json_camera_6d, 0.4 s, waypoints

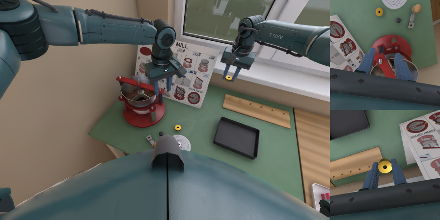R 283 -144 636, 1 61 79, -88 -38 30, 27. L -9 -80 560, 0 61 80, -88 37 -29, 43. Base. Head 1 53. Camera 621, 0 -61 -79
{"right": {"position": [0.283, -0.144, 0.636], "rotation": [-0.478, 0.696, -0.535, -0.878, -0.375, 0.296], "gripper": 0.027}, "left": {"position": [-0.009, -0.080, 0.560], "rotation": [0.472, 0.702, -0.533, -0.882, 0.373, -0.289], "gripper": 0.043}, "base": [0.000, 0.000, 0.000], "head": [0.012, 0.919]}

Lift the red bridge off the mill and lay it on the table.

{"right": {"position": [0.283, -0.144, 0.636], "rotation": [-0.478, 0.696, -0.535, -0.878, -0.375, 0.296], "gripper": 0.021}, "left": {"position": [-0.098, -0.134, 0.584], "rotation": [0.852, 0.419, -0.314, -0.524, 0.674, -0.522], "gripper": 0.043}, "base": [0.000, 0.000, 0.000], "head": [0.012, 0.917]}
